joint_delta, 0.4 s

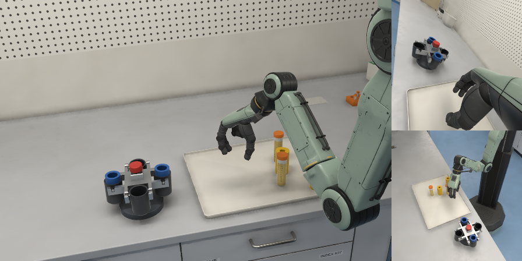R joints 27 7 123 17 -96 -21, 536 -145 1065, 1 1 -100, 100 2 1, 54, tips 19 20 149, 31 93 150, 8 92 150, -13 48 79. Torso joints 786. Base. Camera -63 707 1686, 59 -66 -46, -77 -63 -7

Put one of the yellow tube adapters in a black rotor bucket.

R641465542553461421499t500500500i500500500m500500500r500500500
